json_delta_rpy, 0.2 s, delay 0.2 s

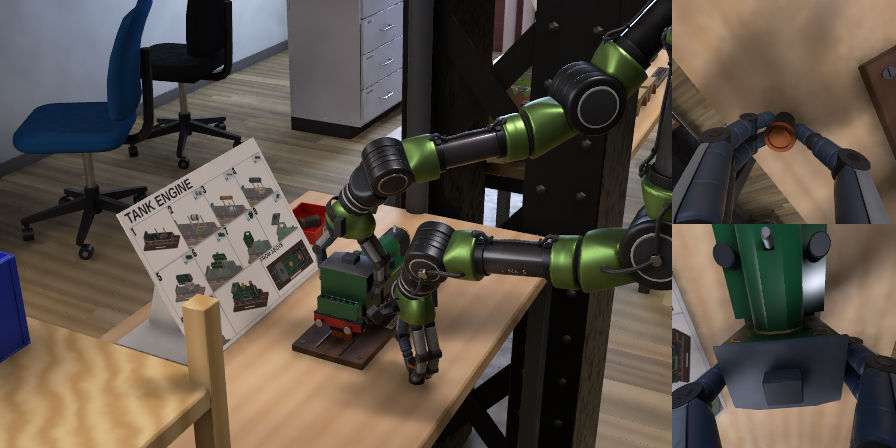R 612 129 967, -1 0 -100, -100 -1 1, 88, tips 0 -54 145, 12 52 147, -12 52 146. L 451 203 876, -10 8 -99, 79 -60 -13, 19, tips 0 19 146, 12 -18 147, -12 -18 147. Base. Camera -82 1416 1756, 44 -79 -42, -88 -48 -2

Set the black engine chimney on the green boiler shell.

{"right": {"position": {"x": -0.1, "y": -1.0, "z": 22.1}, "grip": 0.83, "thumb": {"thumb_x": 0.0, "thumb_y": -4.6, "thumb_z": 0.0}, "index": {"index_x": 0.0, "index_y": 2.7, "index_z": 0.0}, "middle": {"middle_x": 0.0, "middle_y": 4.6, "middle_z": 0.0}}, "left": {"position": {"x": -0.1, "y": 0.0, "z": 0.1}, "grip": 0.02, "thumb": {"thumb_x": 0.0, "thumb_y": -6.0, "thumb_z": -3.0}, "index": {"index_x": 0.0, "index_y": 4.0, "index_z": -2.0}, "middle": {"middle_x": 0.0, "middle_y": 4.0, "middle_z": -2.0}}}
